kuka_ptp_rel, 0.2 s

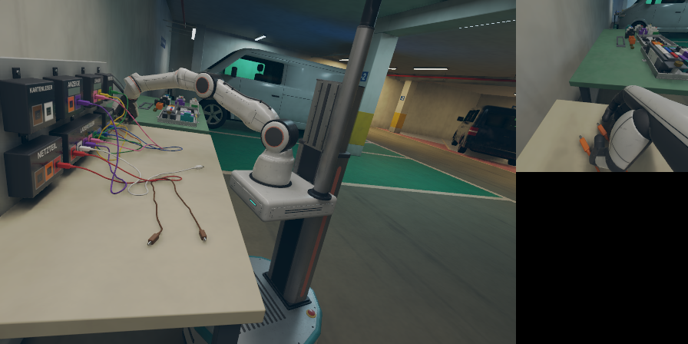R joints 54 64 40 -33 44 74, 597 -762 864, 53 -11 -84, -40 -91 -13, 18, tips 24 39 155, 24 95 157, 9 62 106, -14 57 94, -30 55 85. Torso joints 448. Base. Camera 639 824 1210, -50 -81 -31, -86 47 18

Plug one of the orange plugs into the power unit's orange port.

PTP_REL {A1 0.01, A2 0.69, A3 0.16, A4 -0.16, A5 -0.94, A6 0.78}
GRIP(18.6)
